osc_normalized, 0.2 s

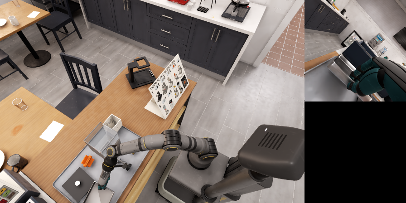R 450 429 970, -2 29 -96, -5 96 29, 0, tips 13 33 104, 20 46 106, 5 46 106. Base. Camera 164 430 1991, 28 -50 -82, -86 -51 2

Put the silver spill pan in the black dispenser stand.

[0.000, 0.000, 0.000, 0.000, 0.000, 0.000, 1.00, 0.000, 0.000, 0.000, 0.000, 0.000, 0.000, 0.000, 0.000, 0.000, 0.000, 0.000, 0.000]
